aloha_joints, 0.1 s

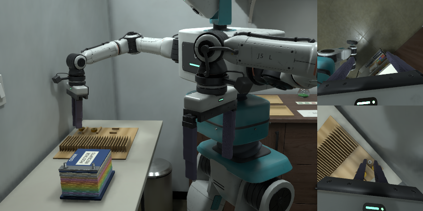R joints 101 80 -109 100 89 -77 16, 432 -460 48, 9 1 -100, 6 -100 0, 27. L joints 119 74 -103 132 106 -95 -16, 321 290 164, 0 0 -100, 96 28 0, 122. Torso joints 375. Base. Camera 732 829 505, -45 -85 -29, -88 48 -3
[2.079, 1.283, -1.801, 2.296, 1.848, -1.666, -0.277, 0.95, 1.765, 1.399, -1.898, 1.749, 1.554, -1.343, 0.285, 0.21, 0.375, 0.000, 0.000, 0.000]

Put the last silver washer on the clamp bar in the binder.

[2.079, 1.282, -1.801, 2.295, 1.848, -1.666, -0.277, 0.95, 1.746, 1.389, -1.904, 1.741, 1.547, -1.320, 0.289, 0.21, 0.375, 0.000, 0.000, 0.000]
